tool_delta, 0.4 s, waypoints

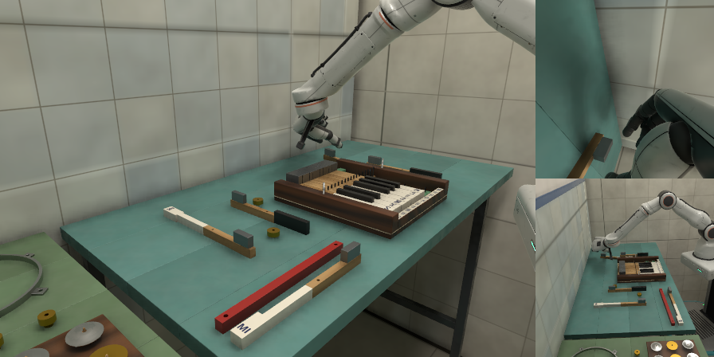R 193 281 1227, 67 57 48, -59 1 81, 43, tips 22 22 177, 21 111 178, 9 62 106, -14 57 93, -30 56 84. Base. Camera 350, 0 31 95, 100 1 0

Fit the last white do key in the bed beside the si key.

R495500504512552495501t500500500i500500500m500500500r500500500l501500500 B500500500
